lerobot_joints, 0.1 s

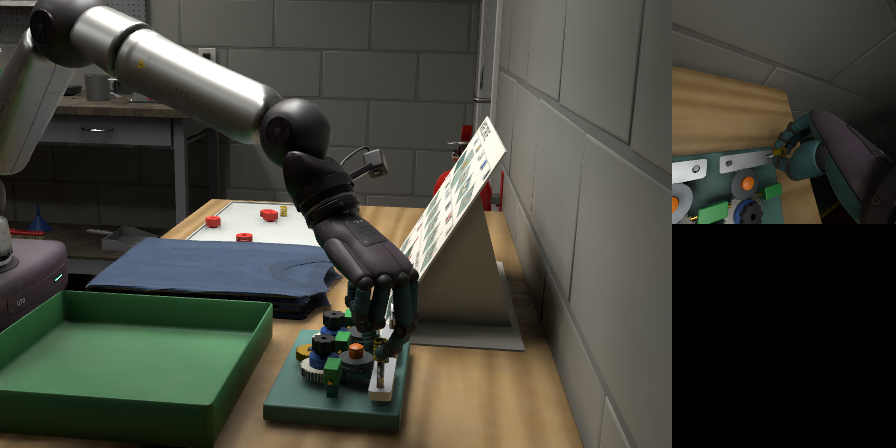R joints 24 45 0 62 -12 37 20, 693 -297 93, 0 0 -100, 80 -60 0, 7, tips 15 36 125, 23 58 126, 6 57 126, -10 43 56, -22 42 51. Torso joints 566. Base. Camera 733 -1094 412, -11 97 -24, 99 11 2
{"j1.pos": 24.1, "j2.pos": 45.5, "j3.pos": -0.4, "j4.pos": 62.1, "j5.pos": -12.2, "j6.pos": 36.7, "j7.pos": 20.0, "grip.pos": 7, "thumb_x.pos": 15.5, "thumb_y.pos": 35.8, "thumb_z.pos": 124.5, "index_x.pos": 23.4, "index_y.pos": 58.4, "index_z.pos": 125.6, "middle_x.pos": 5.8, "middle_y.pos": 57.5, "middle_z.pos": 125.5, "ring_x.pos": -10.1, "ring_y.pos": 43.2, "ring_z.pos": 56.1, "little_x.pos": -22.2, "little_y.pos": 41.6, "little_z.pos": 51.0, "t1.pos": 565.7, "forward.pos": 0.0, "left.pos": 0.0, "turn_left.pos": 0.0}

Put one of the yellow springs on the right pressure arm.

{"j1.pos": 23.9, "j2.pos": 45.9, "j3.pos": -0.6, "j4.pos": 62.5, "j5.pos": -12.3, "j6.pos": 35.9, "j7.pos": 20.3, "grip.pos": 0, "thumb_x.pos": 15.7, "thumb_y.pos": 44.5, "thumb_z.pos": 121.6, "index_x.pos": 22.8, "index_y.pos": 54.7, "index_z.pos": 124.3, "middle_x.pos": 6.4, "middle_y.pos": 52.7, "middle_z.pos": 123.6, "ring_x.pos": -10.6, "ring_y.pos": 42.7, "ring_z.pos": 56.8, "little_x.pos": -21.6, "little_y.pos": 41.7, "little_z.pos": 51.6, "t1.pos": 565.7, "forward.pos": 0.0, "left.pos": 0.1, "turn_left.pos": 0.0}
